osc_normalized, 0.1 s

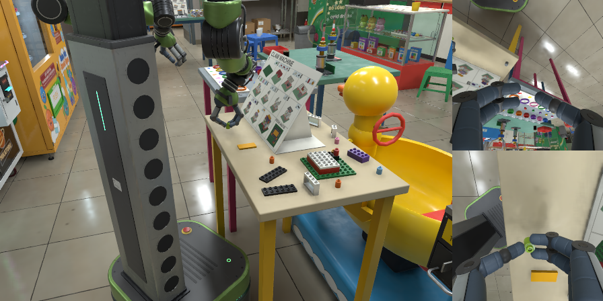R 281 -23 37, -1 -2 -100, 90 -44 0, 6, tips 0 -12 129, 12 11 131, -12 11 131. L 272 241 242, 42 3 -91, -1 100 3, 20, tips 0 19 130, 12 -18 131, -12 -18 131. Base. Camera -543 -845 542, 62 63 -46, 70 -71 -3

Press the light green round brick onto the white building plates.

[-0.043, -0.156, 0.078, -0.082, 0.011, -0.266, 1.00, 0.000, 0.000, 0.000, 0.000, 0.000, 0.000, 0.000, 0.000, 0.000, 0.000, 0.000, 0.000, 0.000, 0.000, 0.000, 0.68, 0.000, 0.000, 0.000, 0.000, 0.000, 0.000, 0.000, 0.000, 0.000, 0.000, 0.000, 0.000]
